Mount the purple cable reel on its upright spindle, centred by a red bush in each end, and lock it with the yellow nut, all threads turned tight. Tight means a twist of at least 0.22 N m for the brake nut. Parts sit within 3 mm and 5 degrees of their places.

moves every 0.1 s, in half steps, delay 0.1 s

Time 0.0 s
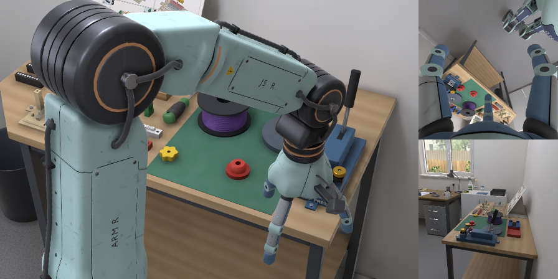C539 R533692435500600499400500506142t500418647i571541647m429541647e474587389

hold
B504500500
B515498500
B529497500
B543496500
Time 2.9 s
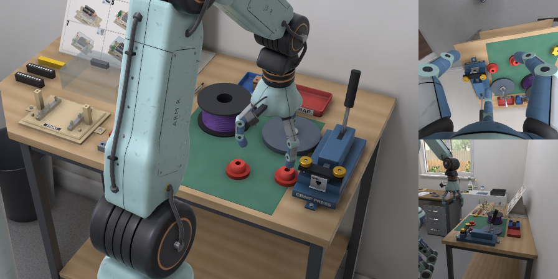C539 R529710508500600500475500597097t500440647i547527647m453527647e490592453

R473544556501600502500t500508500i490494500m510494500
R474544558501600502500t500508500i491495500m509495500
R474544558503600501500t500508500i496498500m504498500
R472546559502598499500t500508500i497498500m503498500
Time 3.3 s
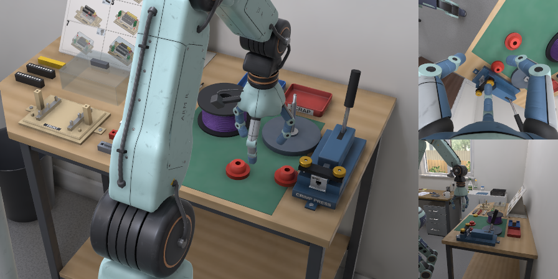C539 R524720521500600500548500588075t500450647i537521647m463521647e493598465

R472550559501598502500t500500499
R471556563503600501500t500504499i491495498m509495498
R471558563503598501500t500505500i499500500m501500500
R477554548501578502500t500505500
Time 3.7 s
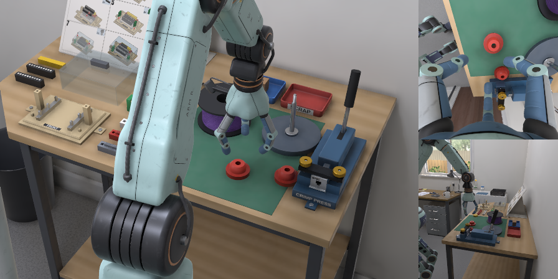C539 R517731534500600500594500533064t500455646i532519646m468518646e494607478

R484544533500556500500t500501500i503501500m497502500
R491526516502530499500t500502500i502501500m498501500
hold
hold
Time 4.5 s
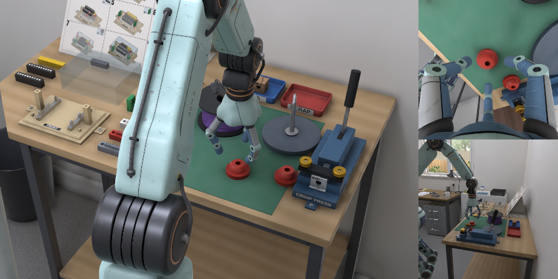C539 R515741537500600500600500508066t500459646i535520647m465521647e495613484

R501546496
R500536500
R500526500
R500514500
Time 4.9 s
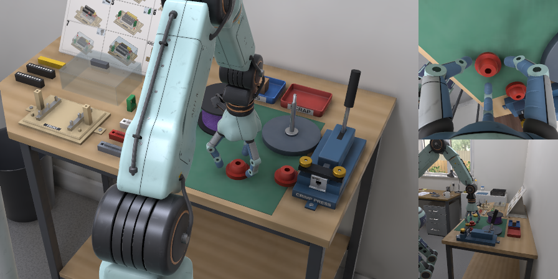C539 R516749537500600500600500508066t500459646i535520647m465521647e497617488

R500504500500502500500
R500500500
hold
Rt500505500i495497500m505497500
Rt500511500i490494500m510494500
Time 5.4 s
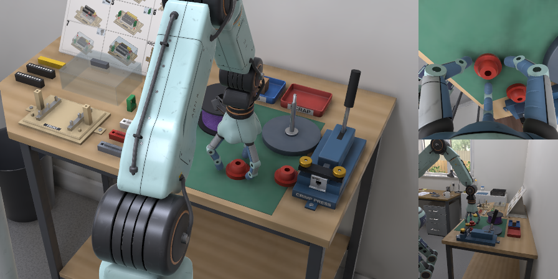C539 R516750537500600500600500507066t500459646i535520647m465520647e497617488

Rt500511500i490494500m510494500
Rt500511500i490494500m510494500
Rt500511500i490494500m510494500
Rt500511500i490494500m510494500
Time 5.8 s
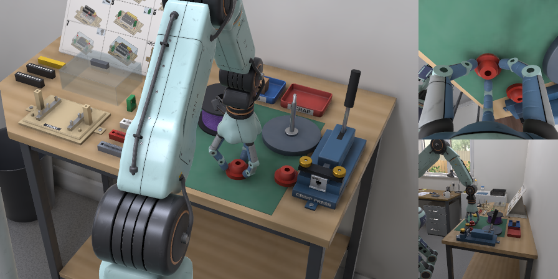C539 R516750537500600500600500507040t500472646i524514647m476514647e497617488

Rt500502500i497498500m503498500
Rt500505497i492495496m508495496
Rt500512494i484491491m516491491
Rt500516492i479488488m520488488
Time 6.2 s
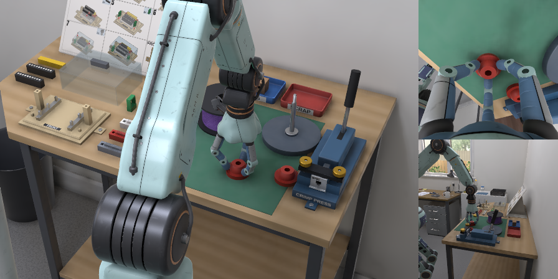C539 R516750537500600500600500507034t500474647i522512647m479512647e497617488

R500496500i481489489m519490489
R503478501
R509458507
R529436522
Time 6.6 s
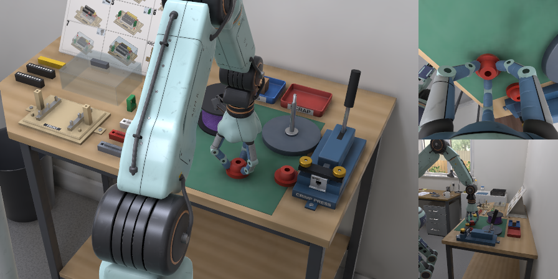C539 R516747537500600500600500507032t500476646i521512646m479512646e496615486

R549418536
R562414544500502500500
R571414551
R574420555500502500500
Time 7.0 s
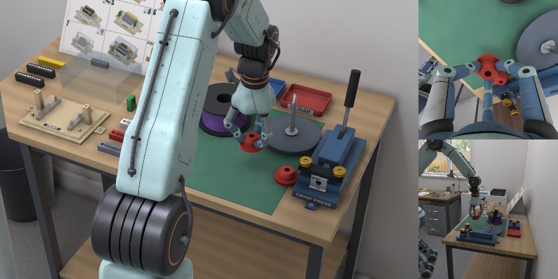C539 R527730545500600500600500506032t500476646i521512646m479512646e500613483

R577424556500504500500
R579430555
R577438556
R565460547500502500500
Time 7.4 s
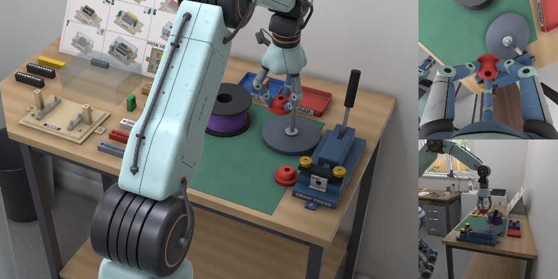C539 R544713557500600500600500505032t500476646i521512646m479512646e507620487

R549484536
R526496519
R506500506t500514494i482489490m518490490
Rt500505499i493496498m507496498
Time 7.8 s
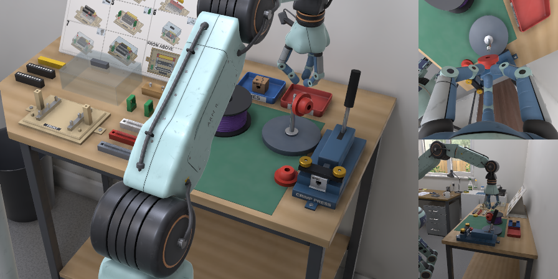C539 R552710563499600500600501504001t500489640i506503638m494503638e511626490

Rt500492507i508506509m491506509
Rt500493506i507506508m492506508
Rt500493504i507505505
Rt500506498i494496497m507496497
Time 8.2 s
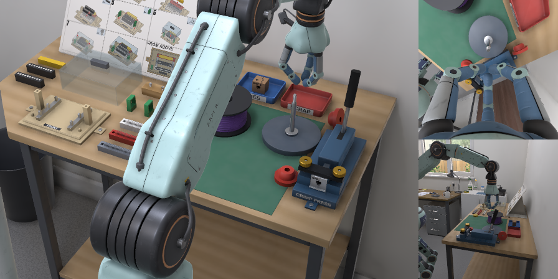C539 R552710563500600500600500504014t500483646i512507646m487507646e511626490

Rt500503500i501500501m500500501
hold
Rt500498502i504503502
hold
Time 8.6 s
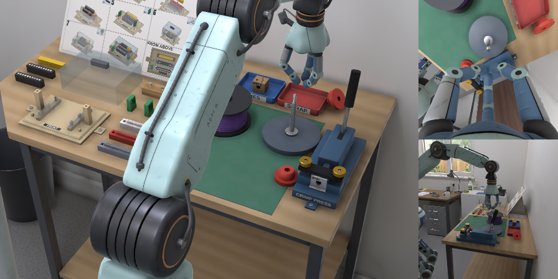C539 R552710563500600500600500504012t500486646i512507646m488507646e511626490

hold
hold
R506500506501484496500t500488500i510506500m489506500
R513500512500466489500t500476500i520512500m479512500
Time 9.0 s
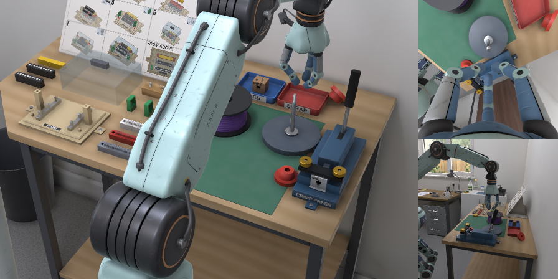C539 R552710563500600500600500505015t500485647i513508646m487508647e511626490

R517500526500440481500t500467500i529516500m471516500
R520500538497418473500m478513500
R516500545494408470500
R513500549489406470500
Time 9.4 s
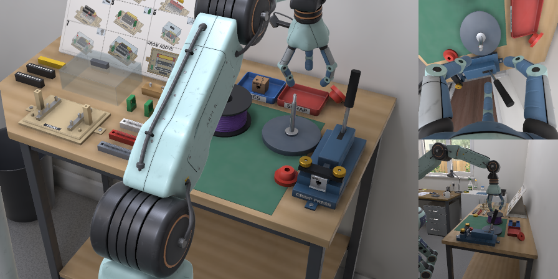C539 R557710570515599502584486552078t500452647i540523647m460523647e509629493

R509500550487404469500t500499500
R507502551484404467500
R507506551480406467500
R507510551477406466500
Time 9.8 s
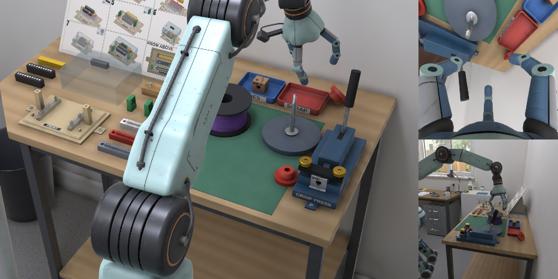C539 R559710581533594509525482595084t500450647i543525646m457525647e505633498

R510514547473406465500
R511516545470408464500
R517524543470410462500
R523528541468412463500
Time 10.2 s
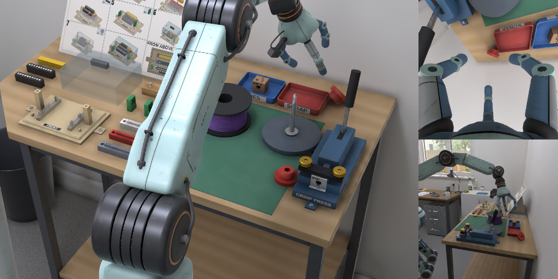C539 R562713591547586518455505589084t500450647i543525646m457525647e503639501

R530534536465412461500
R536536530465414459500
R540542524464414458500
R546544522463416456500
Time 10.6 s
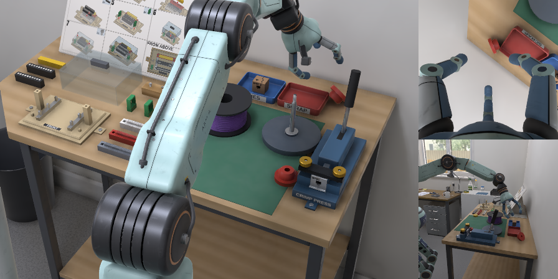C539 R569720599555578531418542539084t500450647i543525646m457525647e506645503

R550548516461418456500
R549548513464424458500
R541542509479448469500
R532534506494472483500
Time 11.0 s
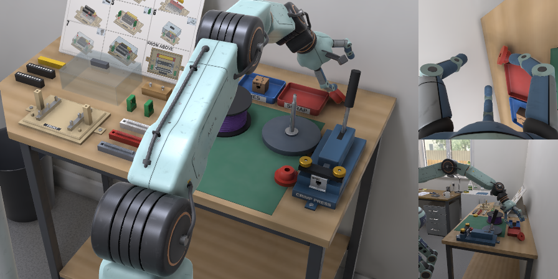C539 R579730603556571543431569477084t500450647i543525646m457525647e511652504

R518518502500488494500
R508506499
hold
R500500500
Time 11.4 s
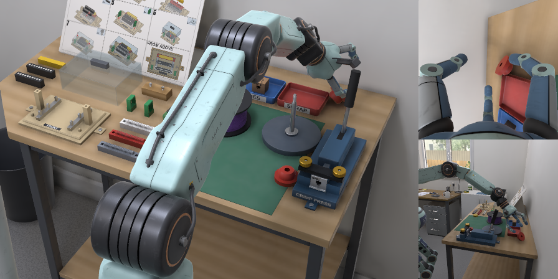C539 R582733604556569547436571471084t500450647i543525646m457525647e513654504

R501502502
R506518506
R513536512
R516546516
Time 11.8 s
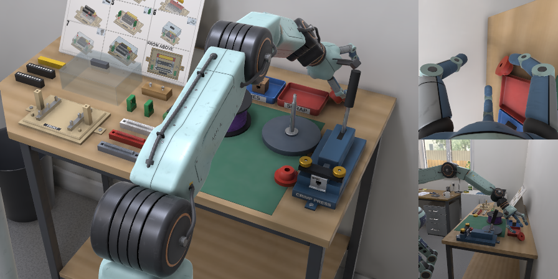C539 R583736605556569547436571471084t500450647i543525646m457525647e514659505

R513546514
R510538509
R506528506
R503514503
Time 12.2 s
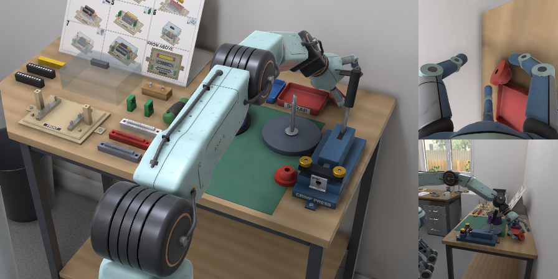C539 R585745608556569547436571471084t500450647i543525646m457525647e515670506

hold
hold
hold
Rt500509500i491496501m509494500
Ri494497502m506496502
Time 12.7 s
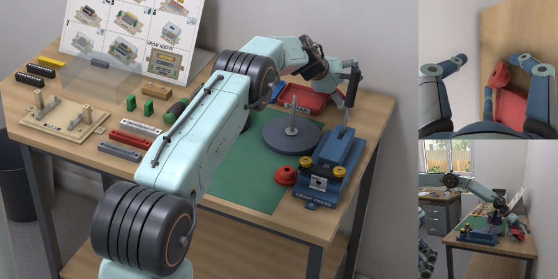C539 R586746608556569547436571471081t500451647i542524647m458524647e515671506

Ri494497502m506496502
Ri494496502m506497502
Ri493496501m508496501
Ri492495500m509495500
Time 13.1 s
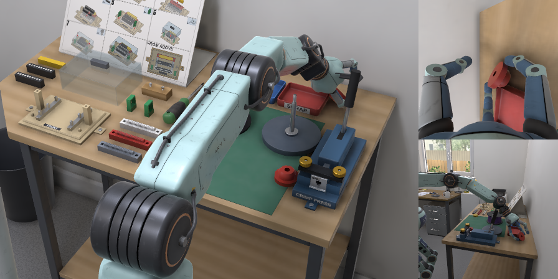C539 R586746608556569547436571471064t500459647i534520649m466519649e515671506

Ri491495499m510495499
Ri490496499m510495498
Rm509497498
hold
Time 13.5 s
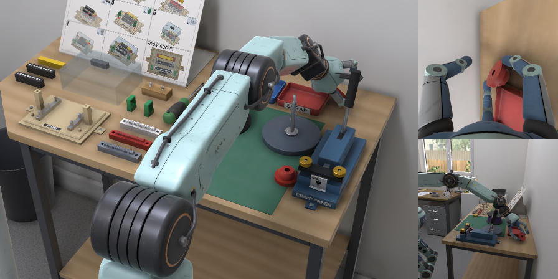C539 R586746608556569547436571471061t500459647i534517650m468516650e515671506

Rm509499499
hold
R500498500
R500486500
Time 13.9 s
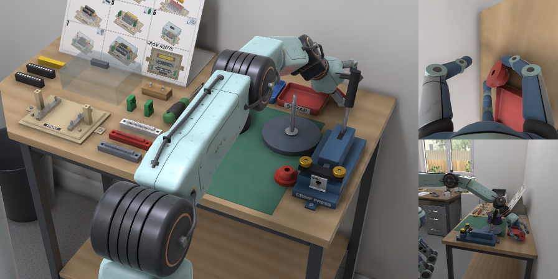C539 R586746608556569547436571471061t500459647i533517650m467516650e515671506

R498470501
R486452503501502497500
R466440501501504496500
R444432496500506494500
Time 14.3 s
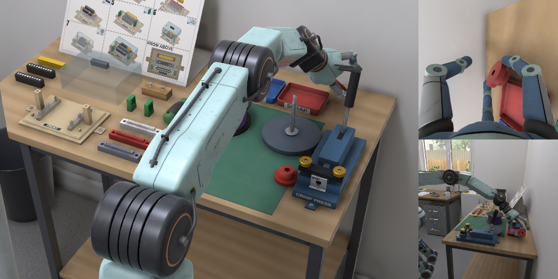C539 R582736608557567547437573472061t500459647i533517650m467516650e513662506

R426434488501506491500
R414440479502508487500
R409450470500510487500
R406460463500510487500
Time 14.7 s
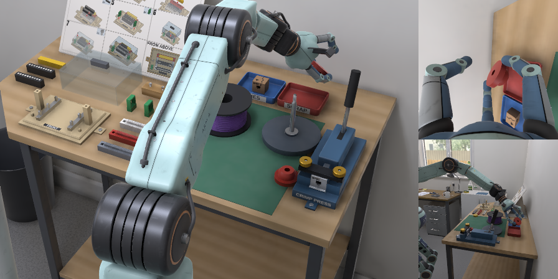C539 R565723604565562544442578477061t500459647i533517650m467516650e501643504

R407468458501510485500
R408476449501512485500
R411482444501512485500
R412488437501512485500
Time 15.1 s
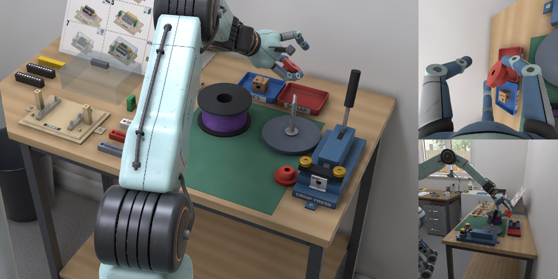C539 R546717593575553540450585482061t500459647i533517650m467516650e488631500

R416494434501514485500
R422500428501514485500
R426506422501512485500
R433512417499512485500
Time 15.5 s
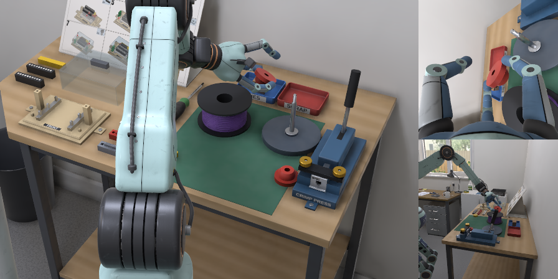C539 R529716578583543535459590487061t500459647i533517650m467516650e477625497

R439520415499512485500
R448530412501512485500
R456540410501512485500
R466550410500512487500
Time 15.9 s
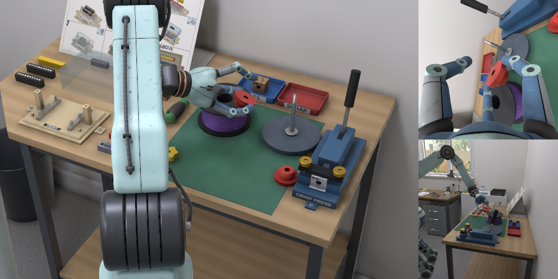C539 R517721559590533529468594492061t500459647i533517650m467516650e468625497

R479562414499510490500
R491576425499508492500
R499582441
R503568465
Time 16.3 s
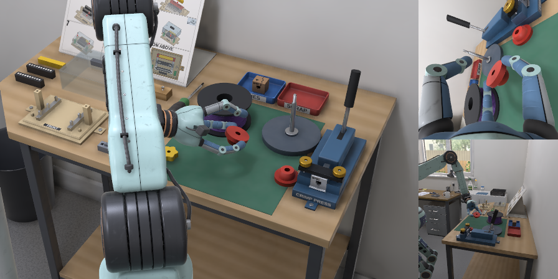C539 R514736543593528525473596493061t500459647i533517650m467516650e463635503

R505546483
R502522495
R502508499
hold
